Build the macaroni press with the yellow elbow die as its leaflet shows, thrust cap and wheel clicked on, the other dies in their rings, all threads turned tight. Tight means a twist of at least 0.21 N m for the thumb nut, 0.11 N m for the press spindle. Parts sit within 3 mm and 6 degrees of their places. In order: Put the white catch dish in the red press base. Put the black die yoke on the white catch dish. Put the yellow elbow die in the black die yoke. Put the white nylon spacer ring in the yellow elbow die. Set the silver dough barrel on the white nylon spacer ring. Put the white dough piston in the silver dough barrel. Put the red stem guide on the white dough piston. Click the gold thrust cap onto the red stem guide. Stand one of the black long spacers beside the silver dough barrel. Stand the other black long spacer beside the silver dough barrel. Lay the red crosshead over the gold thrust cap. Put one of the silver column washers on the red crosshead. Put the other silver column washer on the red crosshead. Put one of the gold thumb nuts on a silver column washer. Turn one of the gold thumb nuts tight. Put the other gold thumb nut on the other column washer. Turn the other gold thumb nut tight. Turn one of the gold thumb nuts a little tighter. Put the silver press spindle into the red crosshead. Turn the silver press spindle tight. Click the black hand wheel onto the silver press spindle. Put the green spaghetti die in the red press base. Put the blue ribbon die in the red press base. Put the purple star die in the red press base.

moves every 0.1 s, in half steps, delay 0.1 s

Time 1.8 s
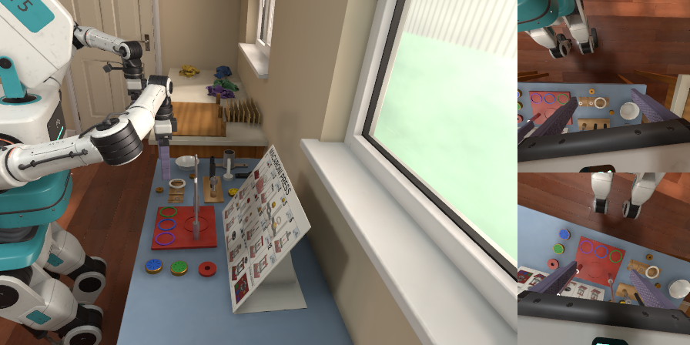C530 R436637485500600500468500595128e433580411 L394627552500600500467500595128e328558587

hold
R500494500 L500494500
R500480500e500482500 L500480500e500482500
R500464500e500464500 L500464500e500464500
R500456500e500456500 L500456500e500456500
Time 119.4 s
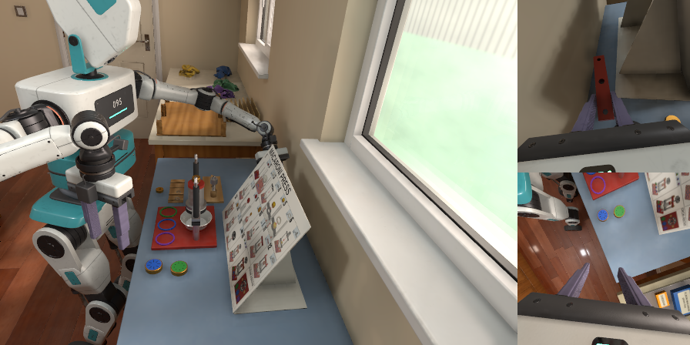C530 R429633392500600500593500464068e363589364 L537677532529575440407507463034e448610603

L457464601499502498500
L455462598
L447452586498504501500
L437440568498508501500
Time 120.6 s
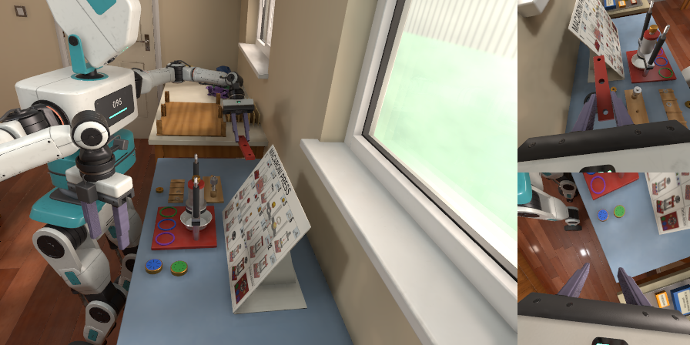C530 R429633392500600500593500464068e363589364 L493636556519575436403505476034e412593633

L428436443498510501500
L439452418497510503500
L455472400496508501500
Re498500501 L467488392497506500500e553496479
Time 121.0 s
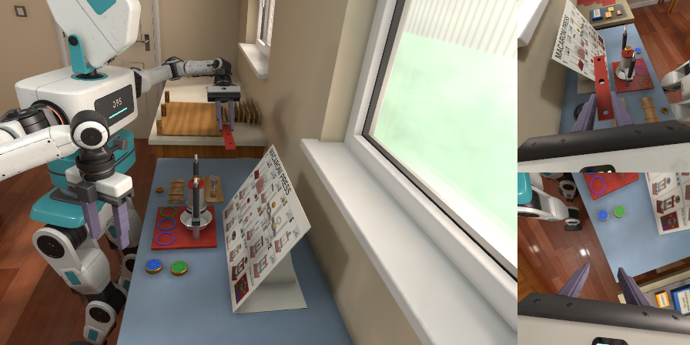C530 R429633392500600500593500464068e363589364 L478624542514575435402504482034e414593632

L477498389
L485502389497502500500
L491508406
L496508424
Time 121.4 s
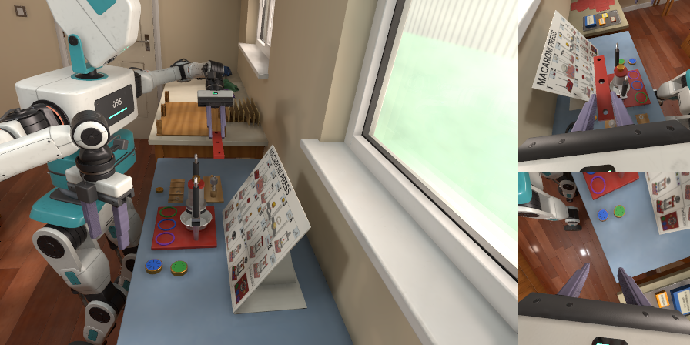C530 R429633392500600500593500464068e363589364 L474624518513575435401503484034e430592624

L500506445
L502506462
L502502480
hold
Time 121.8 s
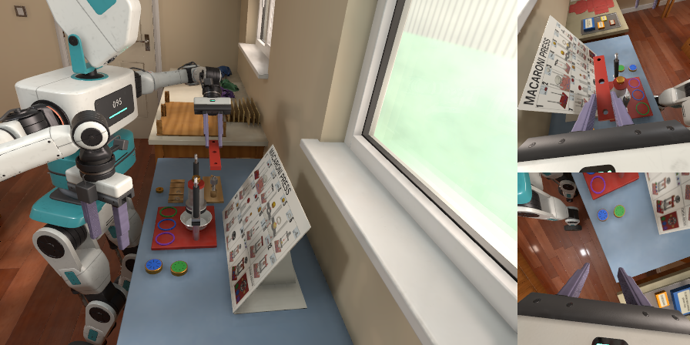C530 R429633392500600500593500464068e363589364 L474626507513574434401503485034e436593619

L500498500
L500498500
L497498497
L484500487497500500500
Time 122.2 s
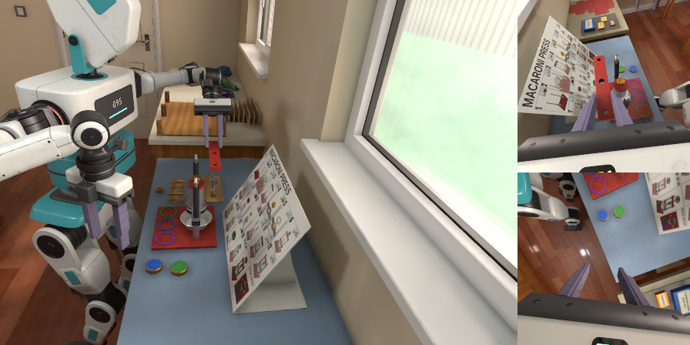C530 R429633392500600500593500464068e363589364 L473626507513574434401503484034e437593619

L471502478496500501500
L460504468e509496495
L455504465496500501500e512494487
L456504466e514496486
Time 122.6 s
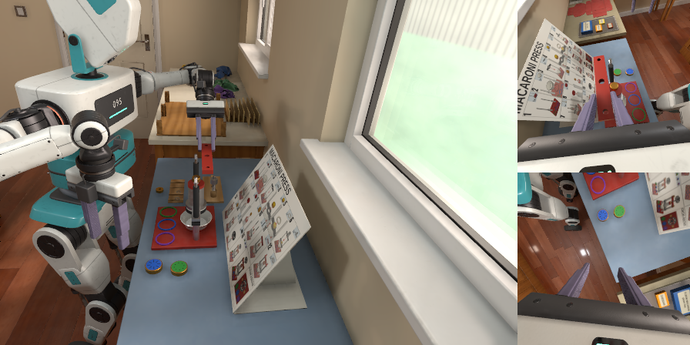C530 R429633392500600500593500464068e363588364 L466627500513573433401503484034e438592617

L463504471e514496483
L477510482
L489516493
L496518498
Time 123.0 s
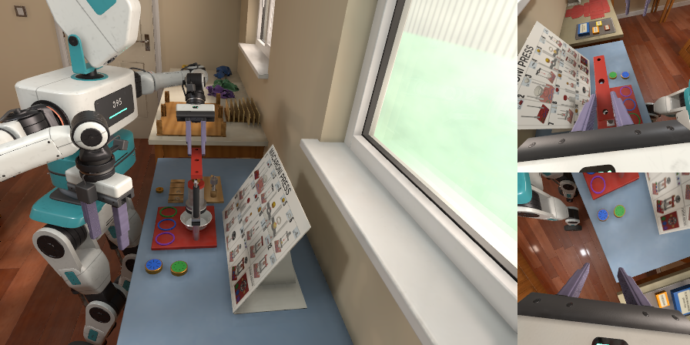C530 R429633392500600500593500464068e363589364 L460630496513573432401502484034e440593615

L500520500
L500520500
L500518500
L498510501
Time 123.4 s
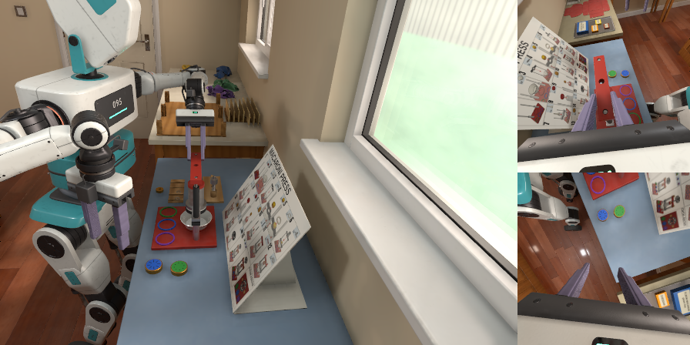C530 R429633392500600500593500464068e363589364 L460634496513572432401502484034e440595616

hold
hold
L500506503
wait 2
L498506504
L498506501
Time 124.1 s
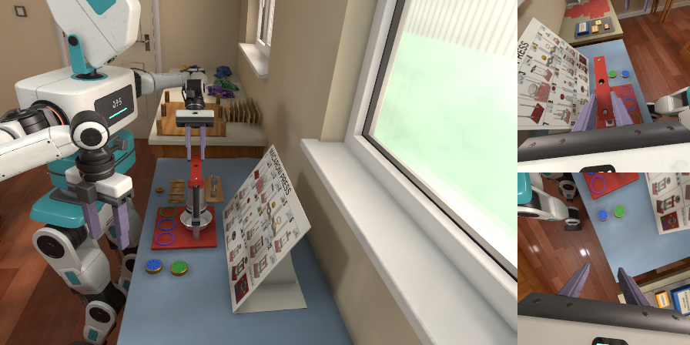C530 R429633392500600500593500464068e363589364 L460634496513572432401503484034e440595616

hold
hold
L502496499
hold
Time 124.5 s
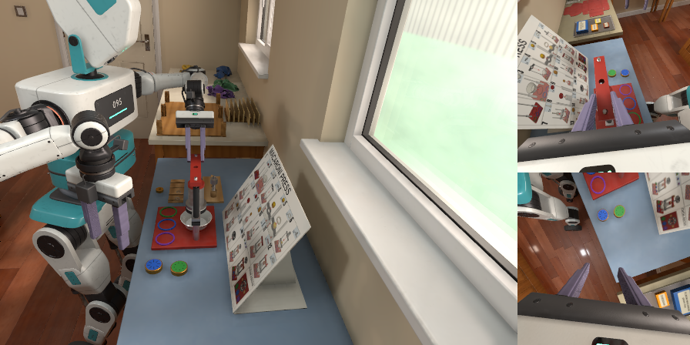C530 R429633392500600500593500464068e363589364 L460635496512573432401502484034e440595616

L503498500
L501498502
L500498503
hold
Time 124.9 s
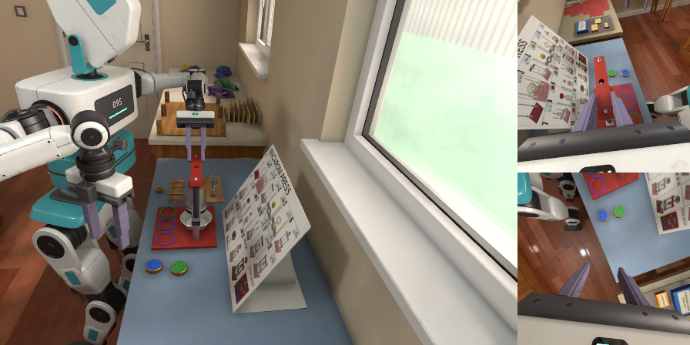C530 R429633392500600500593500464068e363589364 L460635496512573432401502484034e440595616

hold
hold
L499506498
L499514498
L500516500
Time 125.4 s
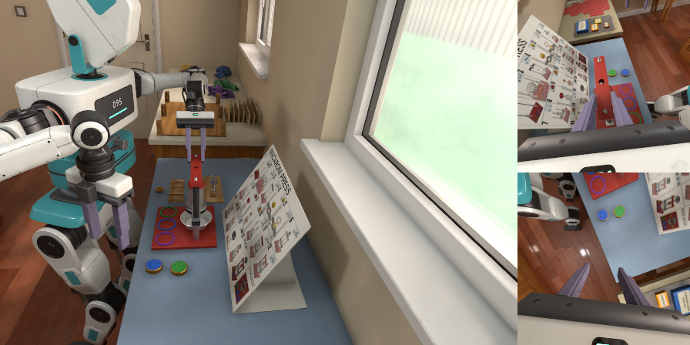C530 R429633392500600500593500464068e363589364 L460636496513573432401502484034e440596616

L498514501
hold
hold
L500502500503500500500
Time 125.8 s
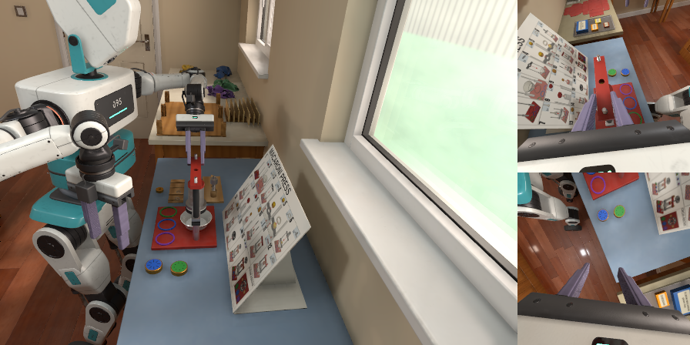C530 R429633392500600500593500464068e363589364 L460638496513572432401502484034e439596616

hold
hold
L500504500503500500513
hold
hold
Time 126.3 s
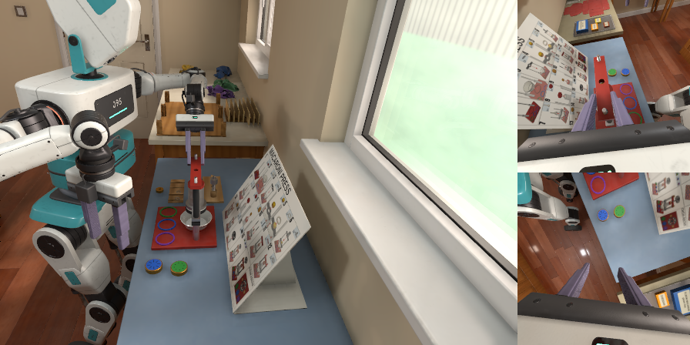C530 R429633392500600500593500464068e363589364 L460638496513572432401503484034e440596616

hold
hold
hold
hold
hold
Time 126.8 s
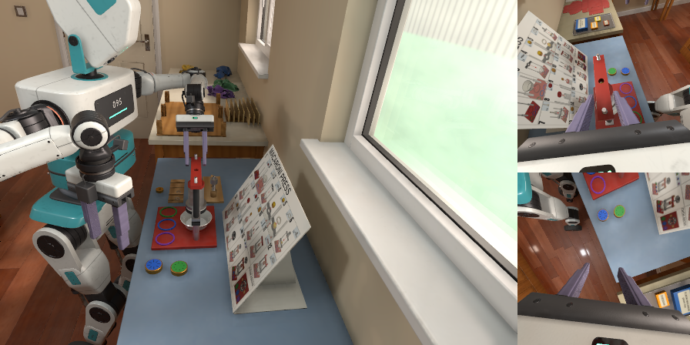C530 R429633392500600500593500464068e363589364 L460638496513573433401502484047e440596616

L500488500
L500474500
L500458500
L500450500
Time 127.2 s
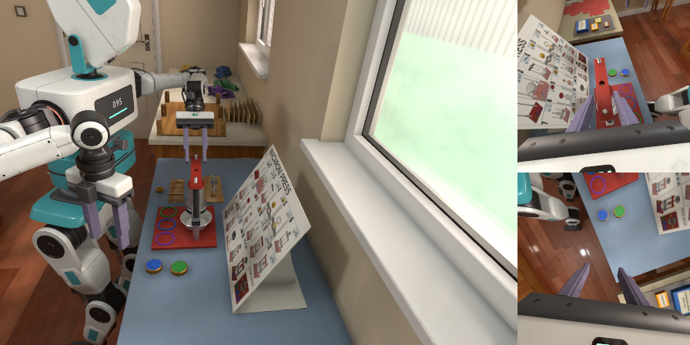C530 R429633392500600500593500464068e363589364 L460633496513573433401503484047e441594615

L500456500
L500470500
L500486500
hold
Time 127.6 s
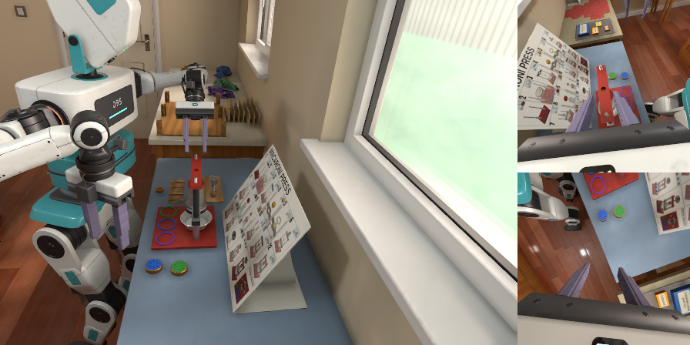C530 R429633392500600500593500464068e363589364 L460626496513573433401502484047e441592615

hold
B499500501
B490500509
B476500522
B461499535
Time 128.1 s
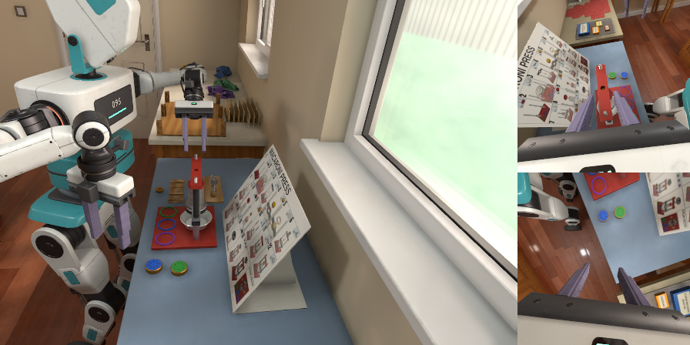C530 R429634394500600500594500467068e363589365 L456626500514573433402502481047e433592618

R495496504 L494496505 B453498543
L497498503 B453498543
B461498536
B475499523
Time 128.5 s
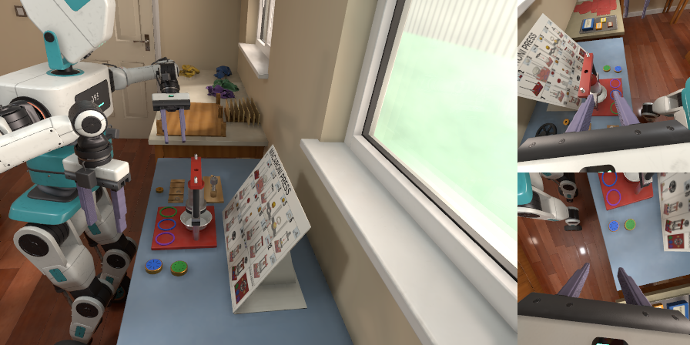C530 R421633406500600500598500479068e361589368 L435626514523573436405503469047e398592628

L503502497
R503504497
hold
hold
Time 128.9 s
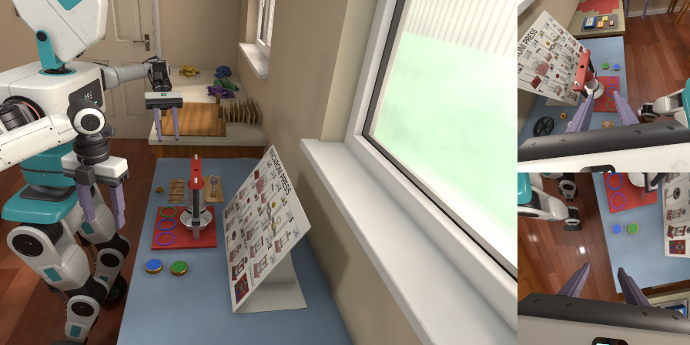C530 R421634407500600500598500480068e360589368 L434626515524573436405502468047e395592629

L497498500
hold
hold
L501522507504502502500
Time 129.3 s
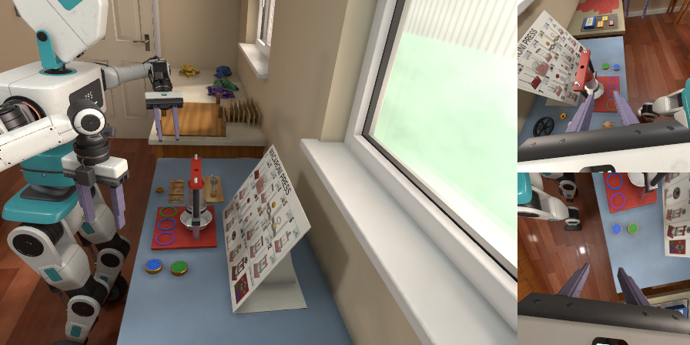C530 R421633407500600500598500480068e360589368 L433626515524573436405502468047e395592629

L500548516511502504495
L502580530522504508500
L501608541532506510487
L500624547540508513500
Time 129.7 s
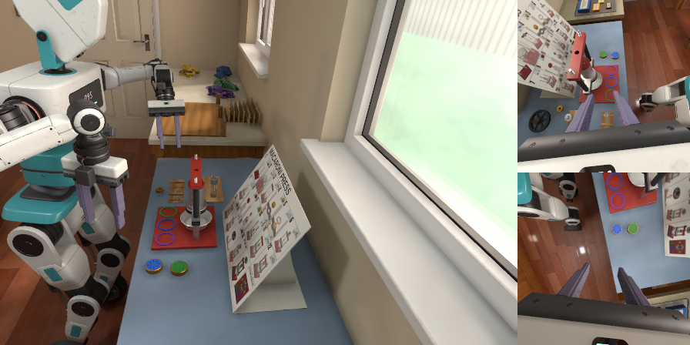C530 R421633407500600500598500480068e360589368 L434643521518583447404502471034e397595627

L501632551547510515495e544514463
L503632553548512514500
L504628554549510511500
L501620551545508509500
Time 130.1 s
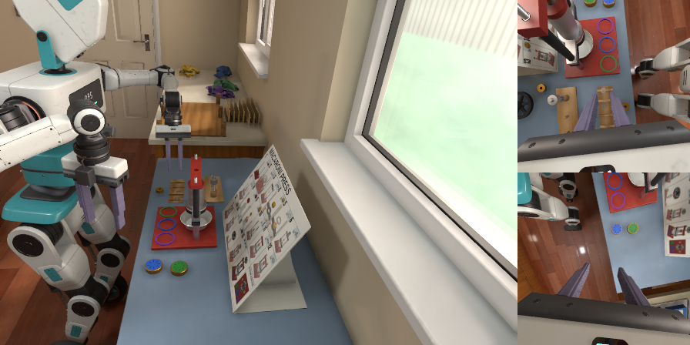C530 R421633407500600500598500480068e360589368 L434672533505598479402500480029e407600618

L502608546538508507500
L501582536527506504500
L501552523514502501500
L501524510506500500500
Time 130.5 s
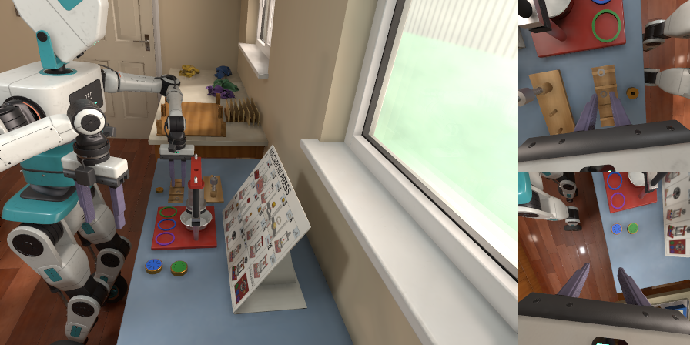C530 R421633407500600500598500480068e360589368 L434690541500600499401500484029e411606611

hold
hold
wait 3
L502500499
hold
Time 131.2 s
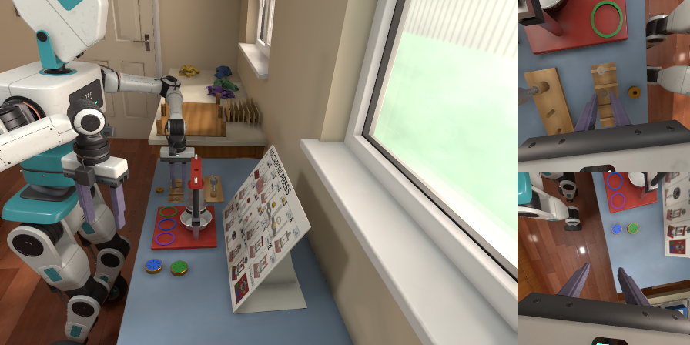C530 R421633407500600500598500480068e360589368 L434691541500600500401500484029e412607610

hold
hold
L499512498
L499526498
L499530498e503504495
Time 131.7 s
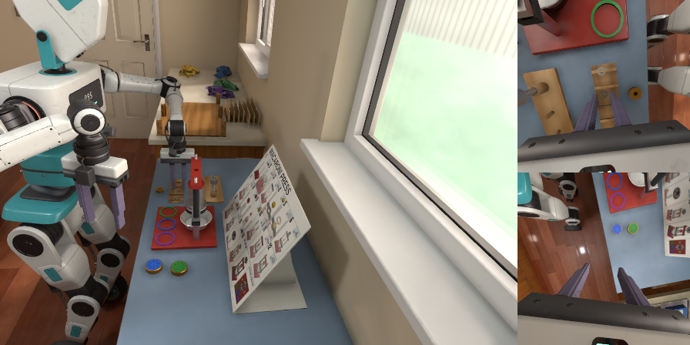C530 R421633407500600500598500480068e360589368 L434694540500600500401500484029e412608610

L500524500500500500472e502504496
L500512500
hold
hold
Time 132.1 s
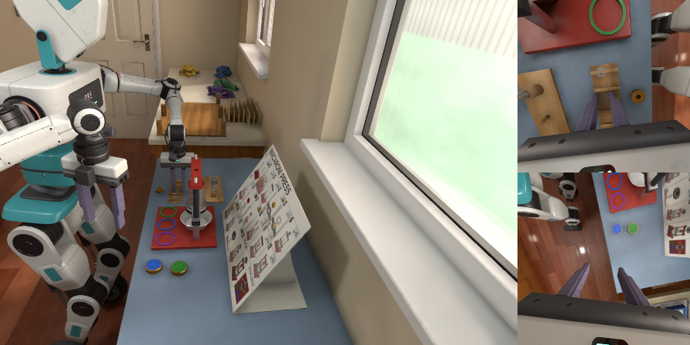C530 R421633407500600500598500480068e360589368 L434697540500600500401500484018e412608609

hold
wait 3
L500484500
L503460495
L514432483
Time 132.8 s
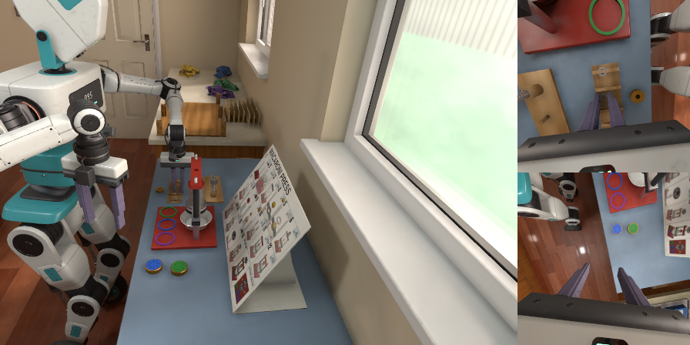C530 R421633407500600500598500480068e360589368 L434694540500600500401500484018e412607609

L521414472
L527402461
L531398456
L531398456
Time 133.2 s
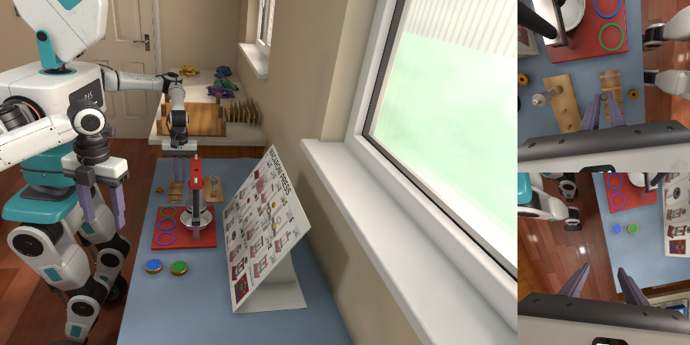C530 R421633407500600500598500480068e360589368 L439675533500600500401500484018e417598603

L534398456
L532398454
L532400454
L534400456e515440446
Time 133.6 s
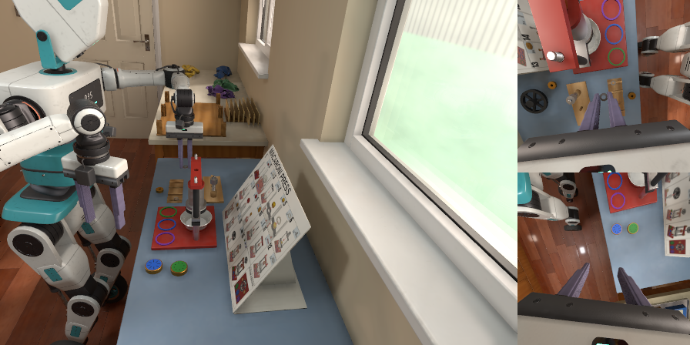C530 R421633407500600500598500480068e360589368 L446652523499600500401499484018e422587593

L534400456e510440444
L532414454e509454440
L531434456
L530464459
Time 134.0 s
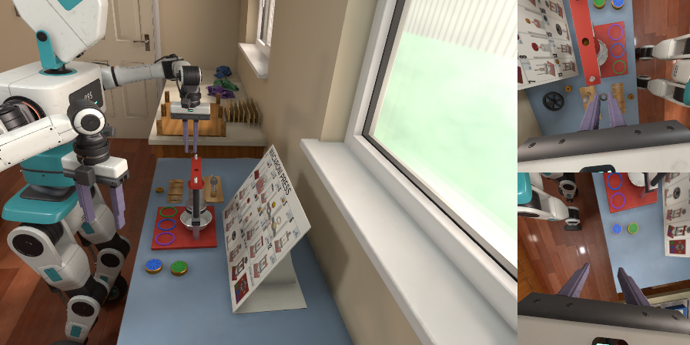C530 R421633407500600500598500480068e360589368 L454632514499600500401499484018e425577580

L526490465
L516500481
L506500495
hold
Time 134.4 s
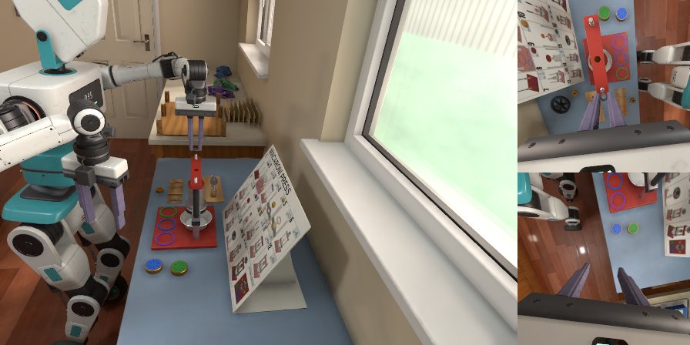C530 R421633407500600500598500480068e360589368 L458629508499600500401499484018e425576573

hold
L502508493
L503514485
L502518487
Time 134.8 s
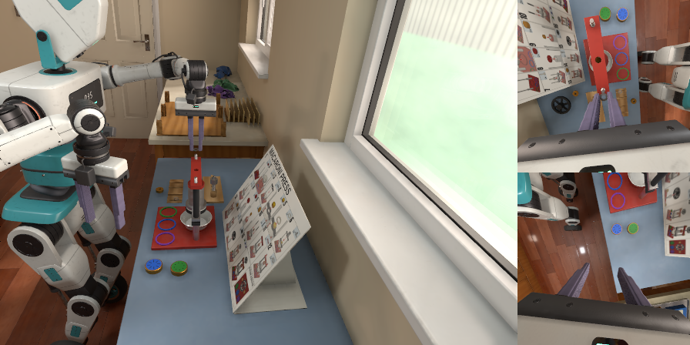C530 R421633407500600500598500480068e360589368 L458630507500600500401500484018e425576572

L500518494
L499518498
L500518500
L500518500
